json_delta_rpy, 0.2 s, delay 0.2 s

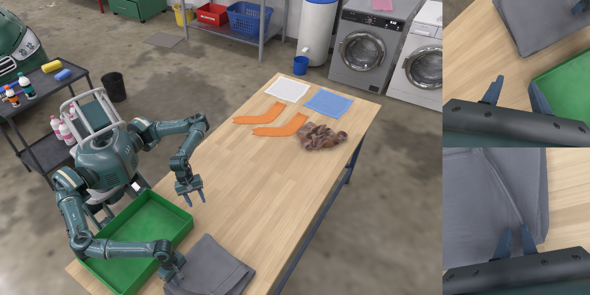R 628 -178 55, 18 1 -98, 3 -100 0, 20. L 518 81 211, 34 0 -94, -65 -72 -24, 49. Base. Camera 1165 -489 1350, -47 55 -69, 78 62 -4

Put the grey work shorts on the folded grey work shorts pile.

{"right": {"position": {"x": -3.1, "y": -0.2, "z": 19.9}, "grip": 0.21}}
